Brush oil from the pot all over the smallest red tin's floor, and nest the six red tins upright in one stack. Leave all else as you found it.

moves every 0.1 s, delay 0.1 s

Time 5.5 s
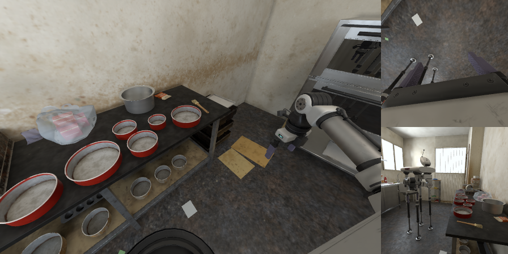C541 R588612336501600500595499533110e580564246 E481541

hold
E510504
E535512
E566523
E589531
E593532
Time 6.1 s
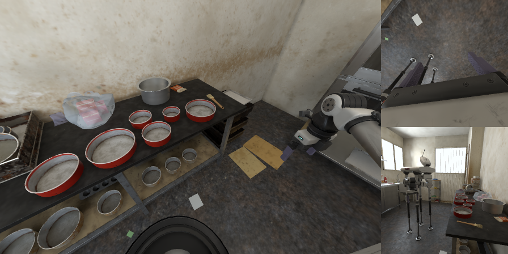C544 R605611320501600500599499517110e582563233 E490544

E574525
hold
hold
hold
hold
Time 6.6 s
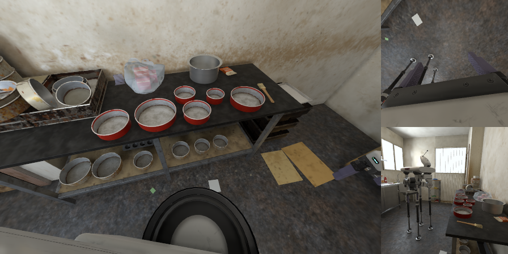C550 R628609284501600500599499486110e579561208 E508550

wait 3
B500499500
B502497502
B505493504
B507489506
B510485507
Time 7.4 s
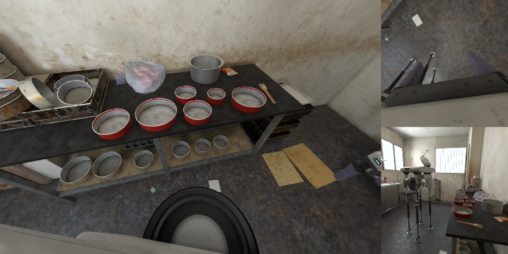C550 R628608284501600500599499486110e579561208 E508550

B512482509
B515478511
B517475513
B519471515
B521468516
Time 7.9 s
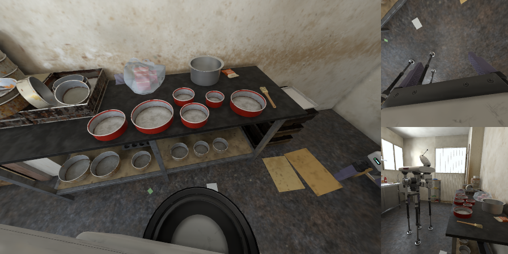C550 R628608284501600500599499486110e578561207 E508550

B522466517
B524464518
B526462520
B527460521
B528458522
